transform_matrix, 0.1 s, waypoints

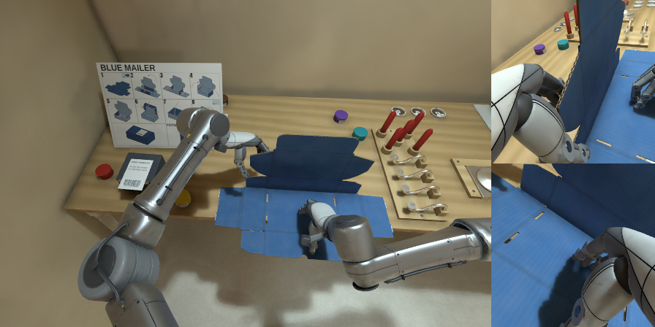R 546 122 23, -7 13 -99, 100 7 -6, 104, tips 9 -10 133, 24 112 135, 7 113 135, -11 113 131. L 682 280 127, -30 -28 -91, -68 74 0, 49, tips 13 -19 135, 25 -85 135, 7 -83 135, -11 -83 131. Base. Camera 253 273 743, 59 5 -81, 7 -100 -1
right matrix: -0.062 0.996 -0.067 0.546 0.989 0.070 0.127 0.122 0.131 -0.059 -0.990 0.023; gripper: 0.104; thumb: 0.009 -0.010 0.133; index: 0.024 0.112 0.135; middle: 0.007 0.113 0.135; ring: -0.011 0.113 0.131
left matrix: -0.673 -0.676 -0.299 0.682 -0.616 0.737 -0.280 0.280 0.409 -0.004 -0.912 0.127; gripper: 0.049; thumb: 0.013 -0.019 0.135; index: 0.025 -0.085 0.135; middle: 0.007 -0.083 0.135; ring: -0.011 -0.083 0.131
base: 0.000 0.000 0.000

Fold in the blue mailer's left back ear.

right matrix: -0.062 0.990 -0.123 0.542 0.988 0.078 0.131 0.120 0.139 -0.114 -0.984 0.009; middle: 0.004 0.106 0.139
left matrix: -0.650 -0.698 -0.301 0.690 -0.632 0.716 -0.296 0.286 0.422 -0.002 -0.906 0.070; gripper: 0.047; thumb: 0.014 -0.019 0.135; index: 0.025 -0.083 0.135; middle: 0.007 -0.083 0.136
base: 0.000 0.000 0.001
